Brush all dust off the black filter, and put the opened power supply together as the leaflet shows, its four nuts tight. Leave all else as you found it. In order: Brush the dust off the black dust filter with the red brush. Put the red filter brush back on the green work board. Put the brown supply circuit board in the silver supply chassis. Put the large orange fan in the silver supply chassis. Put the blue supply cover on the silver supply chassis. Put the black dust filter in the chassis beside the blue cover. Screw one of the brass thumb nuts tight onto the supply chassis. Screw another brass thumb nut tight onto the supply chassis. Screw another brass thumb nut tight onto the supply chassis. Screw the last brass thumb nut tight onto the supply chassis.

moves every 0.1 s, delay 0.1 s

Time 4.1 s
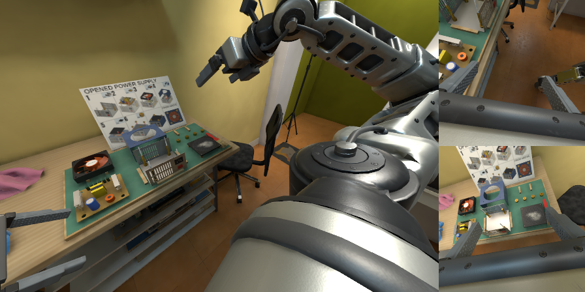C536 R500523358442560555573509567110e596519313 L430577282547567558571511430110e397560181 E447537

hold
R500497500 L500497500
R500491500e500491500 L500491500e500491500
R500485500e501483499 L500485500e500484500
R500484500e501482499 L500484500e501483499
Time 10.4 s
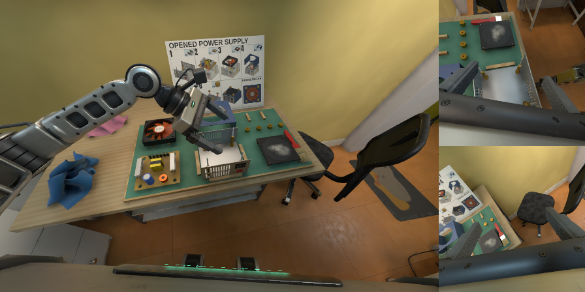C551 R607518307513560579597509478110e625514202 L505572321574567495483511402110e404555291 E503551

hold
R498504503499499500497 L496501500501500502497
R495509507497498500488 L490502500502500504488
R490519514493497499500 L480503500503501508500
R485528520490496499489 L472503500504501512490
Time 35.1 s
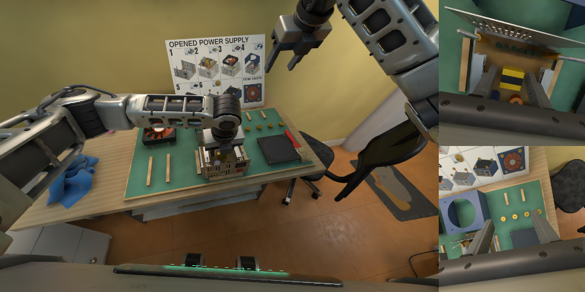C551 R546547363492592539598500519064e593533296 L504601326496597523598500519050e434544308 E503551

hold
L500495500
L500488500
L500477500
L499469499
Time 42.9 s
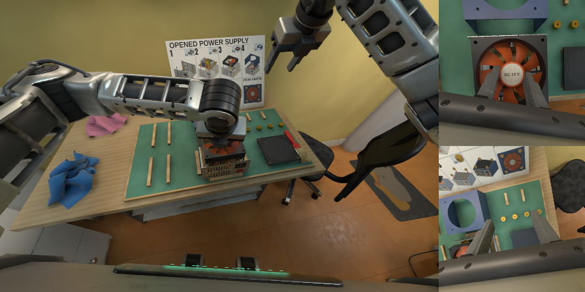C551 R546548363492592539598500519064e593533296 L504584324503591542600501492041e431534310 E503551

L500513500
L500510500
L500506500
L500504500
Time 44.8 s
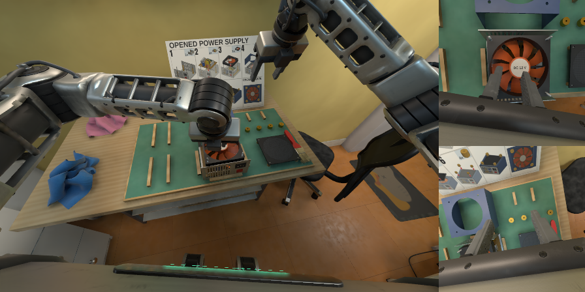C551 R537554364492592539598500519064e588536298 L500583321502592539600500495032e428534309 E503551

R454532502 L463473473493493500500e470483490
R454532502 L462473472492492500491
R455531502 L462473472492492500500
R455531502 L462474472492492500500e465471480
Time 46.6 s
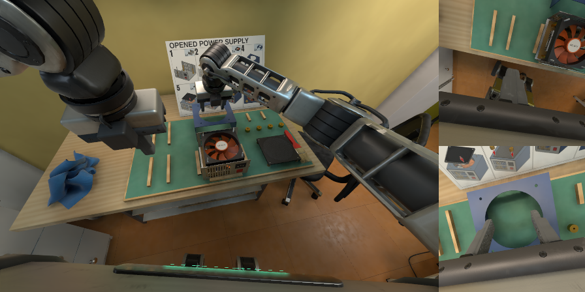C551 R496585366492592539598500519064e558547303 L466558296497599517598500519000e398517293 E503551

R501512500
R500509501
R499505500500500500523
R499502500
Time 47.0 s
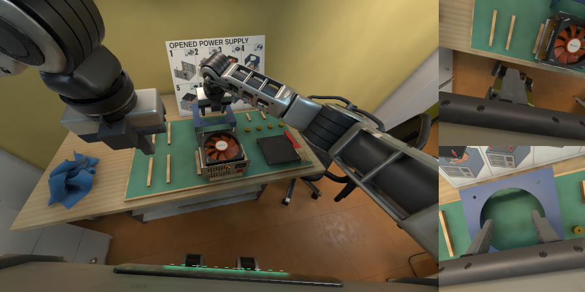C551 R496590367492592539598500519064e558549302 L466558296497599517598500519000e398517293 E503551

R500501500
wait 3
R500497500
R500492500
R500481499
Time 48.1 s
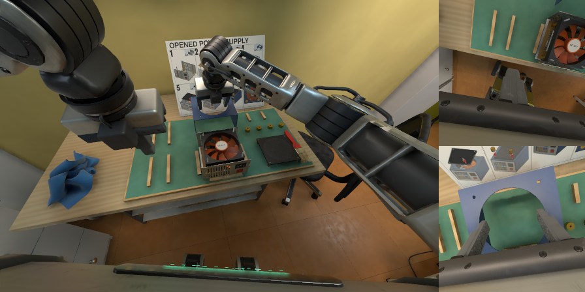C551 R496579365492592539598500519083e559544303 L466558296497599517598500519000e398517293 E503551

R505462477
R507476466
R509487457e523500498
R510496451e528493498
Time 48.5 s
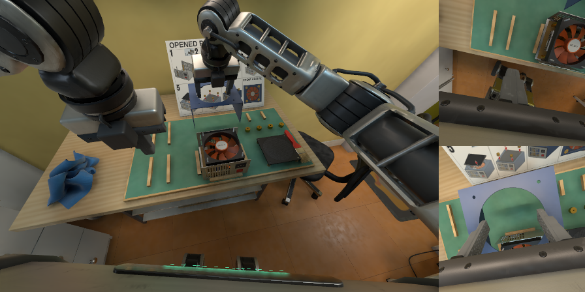C551 R498563358492592539598500519083e563539304 L466558296497599517598500519000e398517293 E503551

R510500448500500500500e530483498
R510502450e530479497
R509504455e522482497
R507504467e513490498
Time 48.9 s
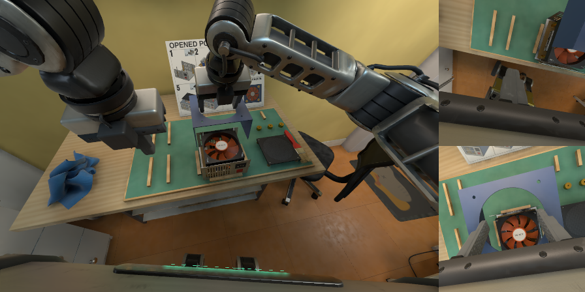C551 R502562335492591540598500519083e574534303 L466558296497599517598500519000e398517293 E503551

R504503479e507493499
R502501490e504493499
hold
hold
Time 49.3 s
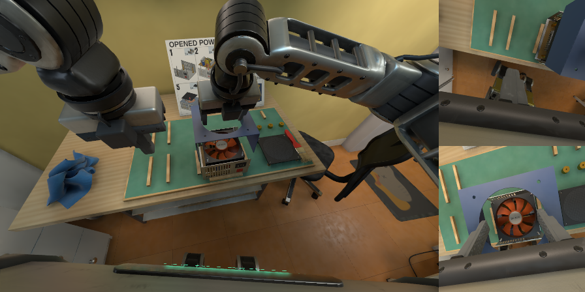C551 R504563325492591540598500519083e578530302 L466558296497599517598500519000e398517293 E503551

hold
hold
hold
R499501500
R499504500
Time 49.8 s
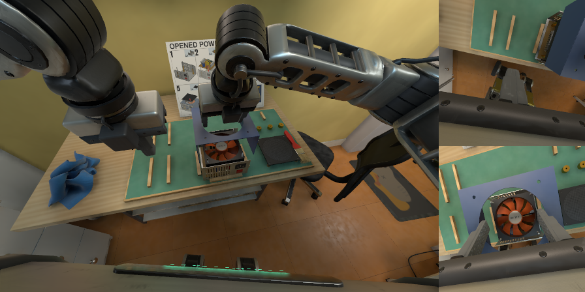C551 R504564325492591540598500519083e579531302 L466559296497599517598500519000e398517293 E503551

R500509500
R500513499499500500500
R500518499
R500520500
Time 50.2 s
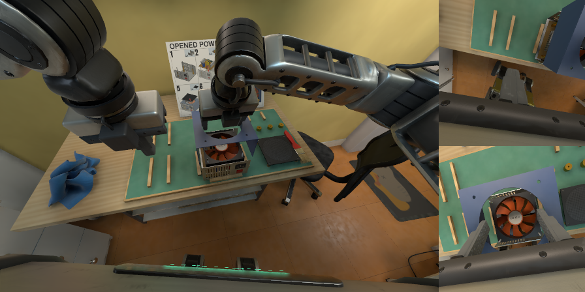C551 R504568325492592539598501519083e579533302 L466559296497599517598500519000e398517293 E503551

R500522500
R500522500
R500522500
R500520500
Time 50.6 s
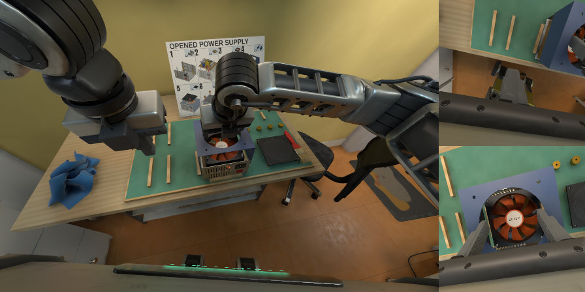C551 R504577325492592539598501519083e579538301 L466559296497599517598500519000e398517293 E503551

R500517499
R500513500
R500510500
R500508500
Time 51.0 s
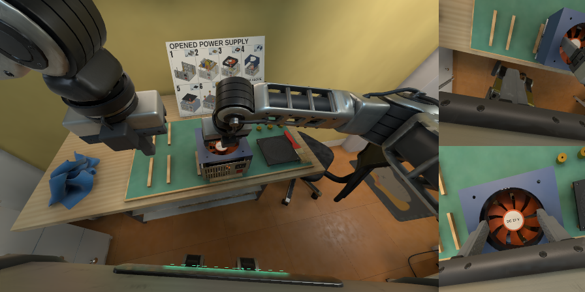C551 R504584325492592539598501519083e580542300 L466559296497599517598500519000e398517293 E503551

R500508499
R500508499
R500506500
R500504500
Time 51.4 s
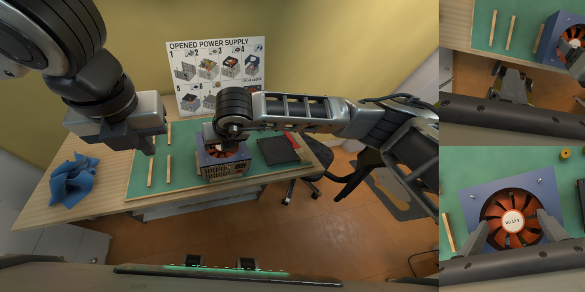C551 R504589325492592539598501519083e580544300 L466559296497599517598500519000e398517293 E503551

hold
hold
R500499500500500500490
R500499500500500500490
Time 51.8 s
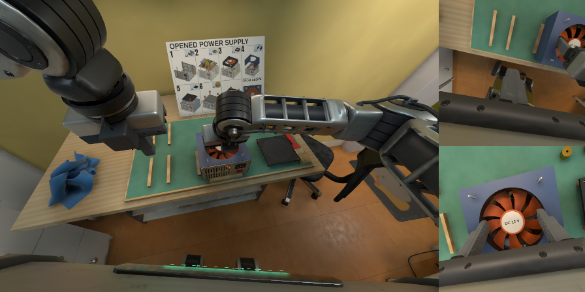C551 R504590325492592539598500519083e580544299 L466559296497599517598500519000e398517293 E503551

R500499500500500500490
R500500500500500500492
hold
hold
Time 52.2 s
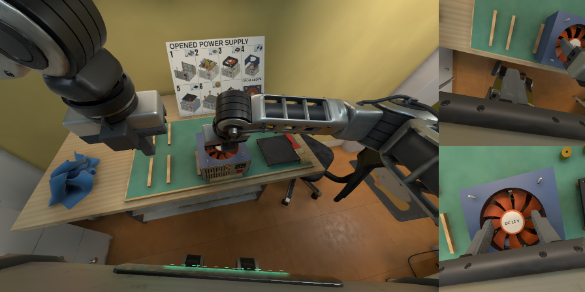C551 R504590325492592539598500519065e580544300 L466559296497599517598500519000e398518293 E503551

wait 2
R501496500 L505501502
R503490500500500500494 L511503505
R511485502499500500500 L522507511
R521484504498500500488 L531511516
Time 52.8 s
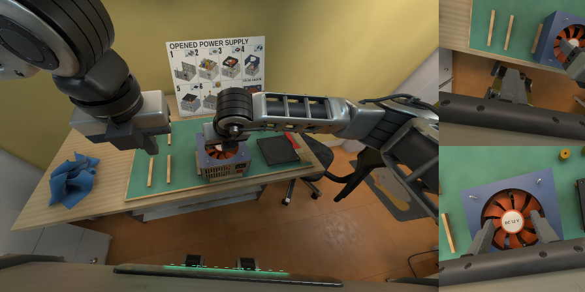C551 R504588325492592539598500519059e581543300 L469559297497599517598500519000e400518295 E503551

R535488506497500499500 L540515519
R545494508496500499487 L544517520
R551498510495500499500 L545517521
R554500510495500499487 L545517522
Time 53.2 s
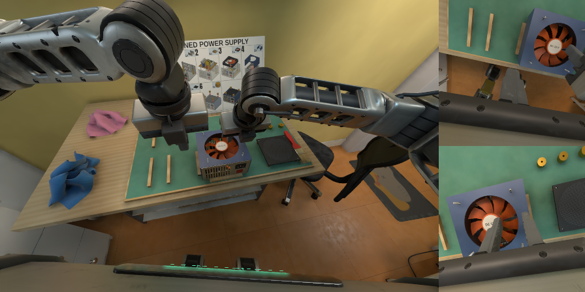C551 R515583327493593536598500519035e592540295 L482564303496599516598501519000e415520305 E503551

R554500509495500499500 L545517522
R554501509495500499490 L545517522
R553504510495500499500 L545517522
R552509509495500498497 L545518522
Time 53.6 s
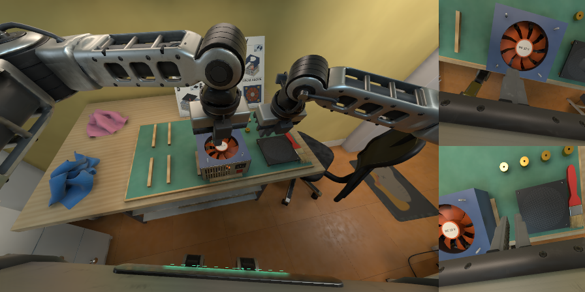C551 R540583331494596528598501519011e608538284 L503572314496599516598501519000e434524311 E503551

R549517509495500498500 L545518522
R546523508495500499495 L544519521e542504500
R542526507496500499500e512502484 L541522520e540507496
R537525506496500499500 L536527518
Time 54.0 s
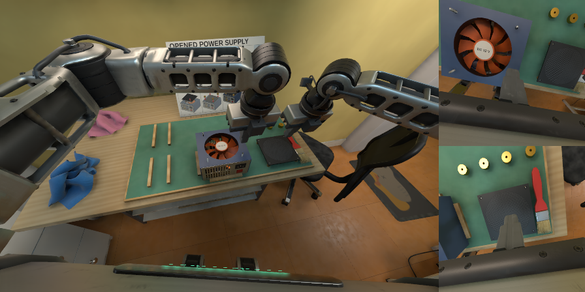C551 R562589335495598521598501519000e617538274 L522580322496599516598501519000e452527311 E503551

R527518505497500499500 L529532514
R517513503 L522534511
R508506502 L514527508
L508517505
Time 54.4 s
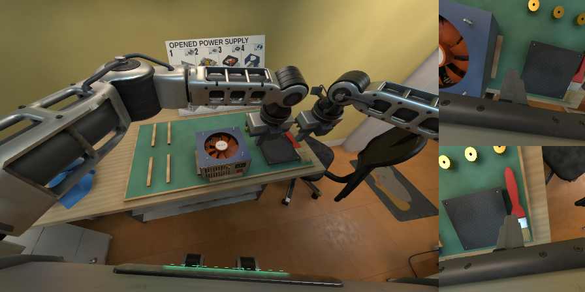C551 R574597337496599517598500519000e619538270 L535592328496599516598501519000e466533309 E503551

L503508502
hold
hold
hold
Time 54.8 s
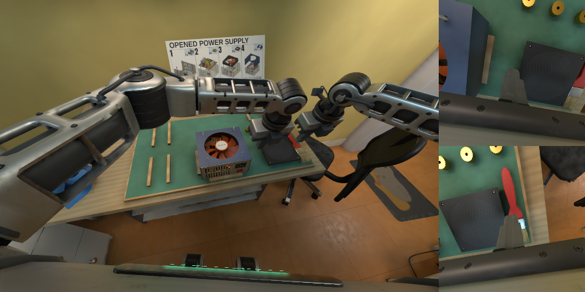C551 R574597337497598517598500519000e619539270 L537597329497599517598500519000e469535308 E503551

R499502500 L500502500
R499505500 L501505500
R500510499 L501509500
R500513499 L501512500
R498513499 L502513500
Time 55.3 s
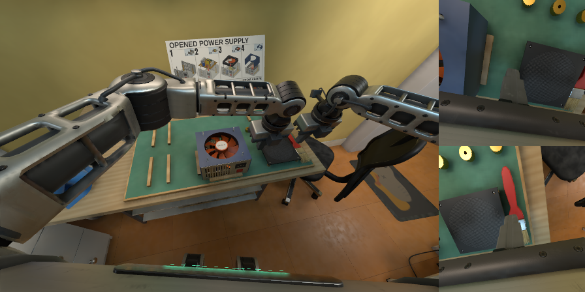C551 R574598337497598517598500519000e619539270 L537598330497599517598500519000e469536307 E503551

R497511500 L502512501
R497507500 L503507501
R497503499 L503503501
R497501499 L503501500
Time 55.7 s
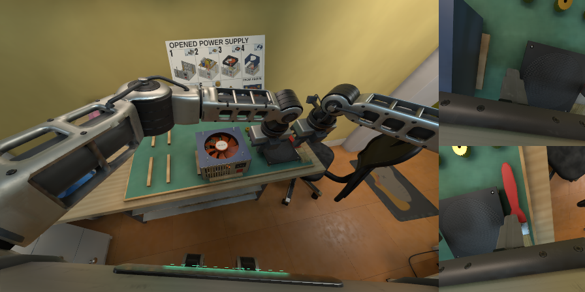C551 R573604336497599517598500519000e619541270 L538604330496599517598500519000e470539306 E503551

L502501500
R498500500499500500500 L502500500500501499500
hold
hold
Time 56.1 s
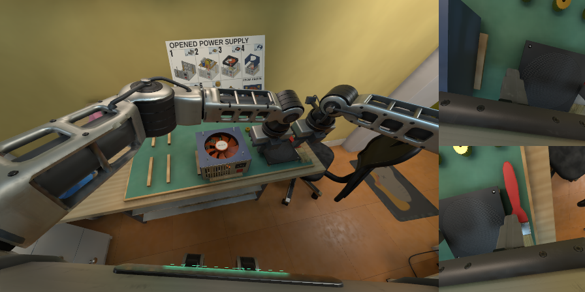C551 R573604336497598517598500519000e618541271 L539604330496599517598501519000e471539306 E503551

R498498500 L502498500
R498495500 L502495500
R497489499 L500489500
R494483499 L498483499
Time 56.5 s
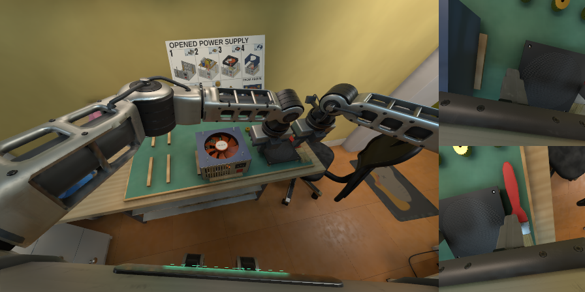C551 R573603336497599516598499519000e618541271 L539603330497599517598500518000e471539306 E503551

R489476498 L493476498
R484471498 L488470498e483482507
R479466497 L483465497e479478508
R476463496 L479464496
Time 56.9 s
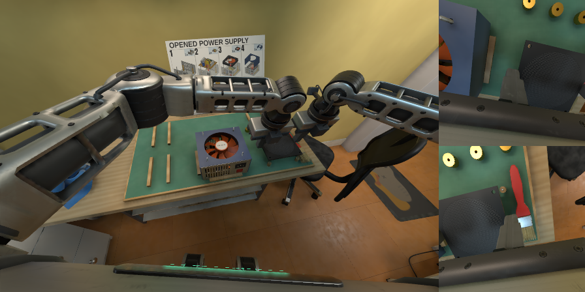C551 R569594336498599516598499519000e618538272 L536594329497599517598500518000e466534308 E503551

R472466495 L476467495
R469472494 L472472495
R464481494500500501500 L467481494
R459489493e480495522 L462489493
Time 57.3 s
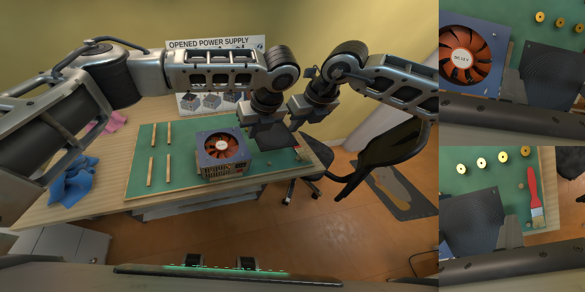C551 R559581334498599516598499519000e614535278 L525581328497599517598500518000e455526311 E503551

R456496492 L459495493500500500500
R454499492 L458498493
R454501492 L458501492
R455502492 L458503492
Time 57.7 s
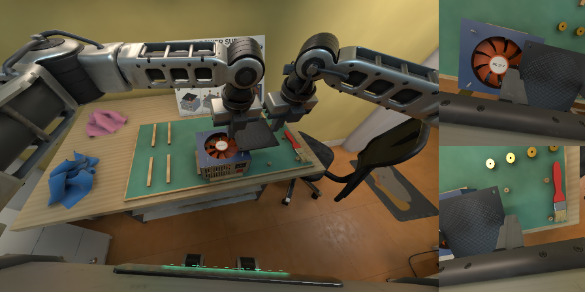C551 R542578331498599517598499518000e606534287 L508578325496598517598500518000e438526311 E503551

R457504492 L461504493
R462506493 L465505494
R472505495 L475504496
R481503497 L485503497
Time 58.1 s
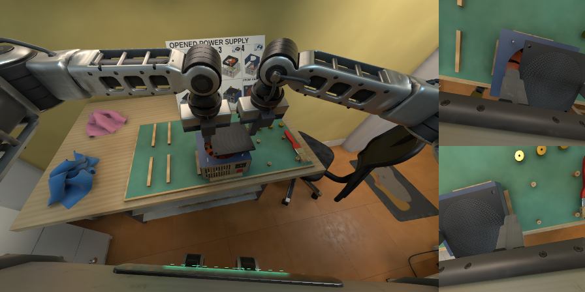C551 R525580329498599517598499518000e594536295 L492580322497598517598500518000e422527307 E503551

R490501498 L494501498
hold
hold
hold
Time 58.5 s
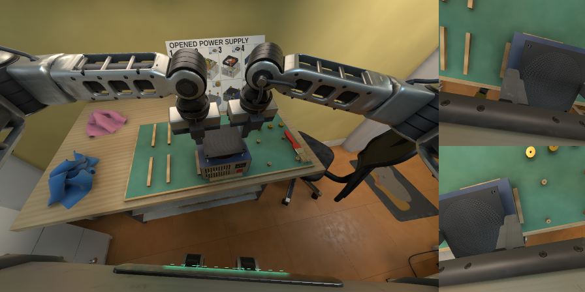C551 R521581328498599516598499518000e590536297 L487581321496598517598501518000e417528306 E503551

R498501500 L501500500
R498502500 L501502500
R498503500 L501504501
R498505500 L501505501
R498507499 L501506500
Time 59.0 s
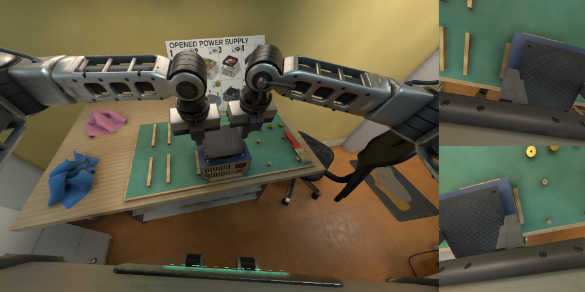C551 R521582328497599516598499518000e590537297 L487582321496599517598501518000e417528306 E503551

R498507499 L501507500
R498507499 L501507500
R498507500 L501507500
R498506500 L502506500
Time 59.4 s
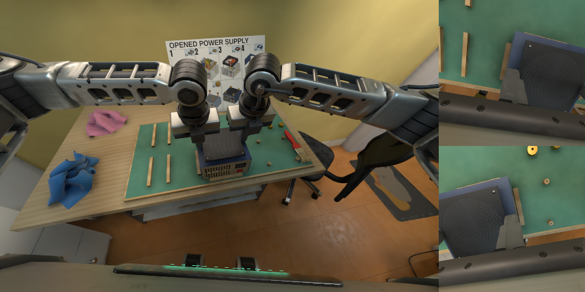C551 R521585328497599516598499518000e591538297 L487585321496599517598501518000e417530306 E503551

R498504500
L501501501
hold
L501500500
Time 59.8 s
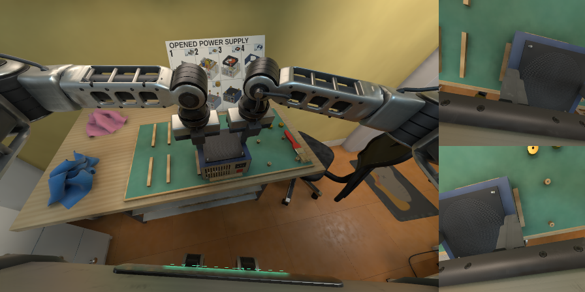C551 R521587328497599517598499518000e590539296 L487586322496598517598501518000e417531306 E503551

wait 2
R501500500 L498499500e498497499
R504500500 L495499499e495495498
R505500501e504497498 Le495497499
hold
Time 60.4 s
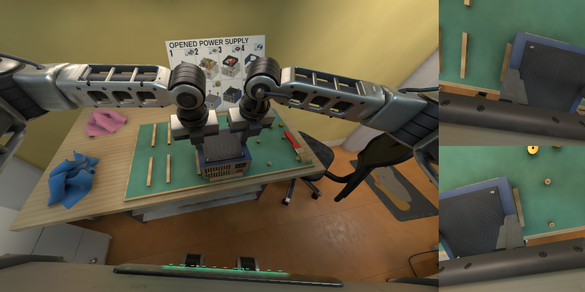C551 R521586328497599517598500519000e591539296 L486586321497598517598500518000e416529305 E503551

hold
hold
R500495500 L499495500
R500490502500499500510 L496489498500500500510
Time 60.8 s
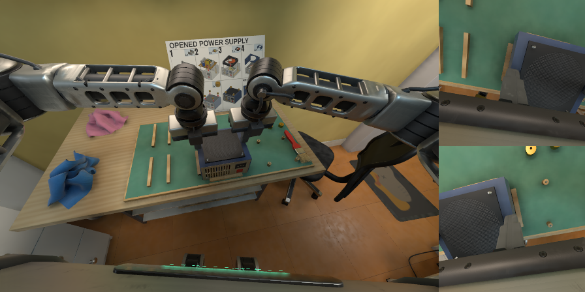C551 R522587328497599516598500519000e592538296 L486586321497598517598500518000e416529305 E503551

R502486508499496499507 L489481494500500500509
R504486515498492499511 L479476490500500500511
R507489524498488498500 L468473486
R509495531497484498518 L461473482500500500519
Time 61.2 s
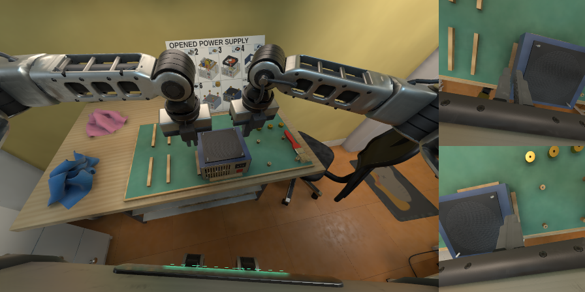C551 R523582331497599515597500524000e591536296 L481579319497598517598500518016e411526303 E503551

R510500535496482498500 L457474479
R510503535497481498506 L455475479499500500510
R510510530497480498500 L455475479
R508519525497480497504 L455474478499500500507
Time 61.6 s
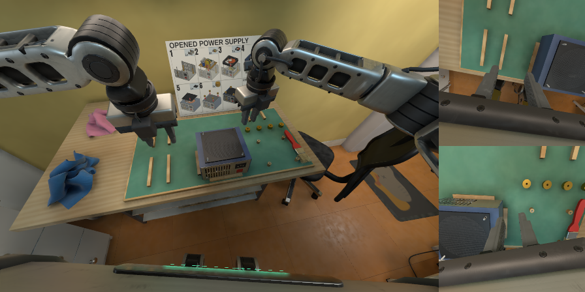C551 R527581343497599509590499544025e588533299 L466569312497598517598499518045e394522290 E503551

R507528520497481497500 L455474478
R505532516497481498503 L455475479499500501506
R505532514497482498500 L458476480
R505530513498484498500 L463478482
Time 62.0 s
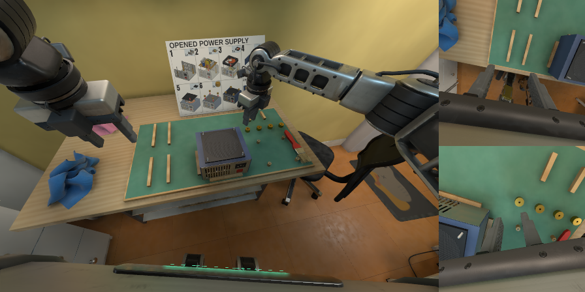C551 R530590353498600504573499568031e581537301 L447558303498599517598499518058e379520270 E503551

R503521509499488498500 L472484487500500500500
R502513505499493499500 L483491493
R501506503500497500500 L492496497
R501502501500499500500 L498499499499500500503
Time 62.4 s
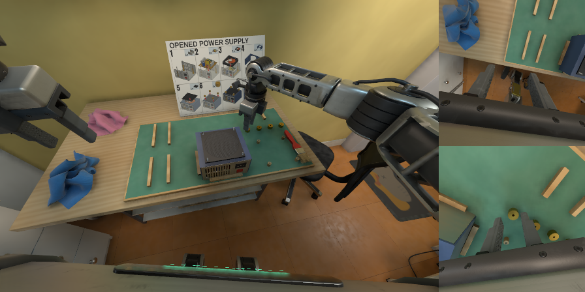C551 R532601358501600500557500582031e576540302 L432550296498599517598499518058e374521255 E503551

L500500500
hold
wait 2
R500501501
R500503501
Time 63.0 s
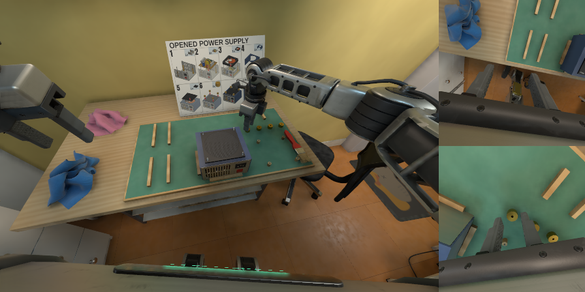C551 R532601358501600500556500583031e576540302 L432550296498599516598500518061e374521255 E503551

R499507500
R500509499
R500511500
R500510500
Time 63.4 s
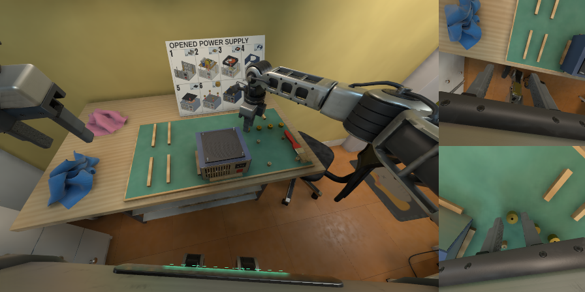C551 R532604358501600500557500582031e575541302 L432550296498599516598500518061e374521255 E503551

R500508500
R500504500
R500502500
hold
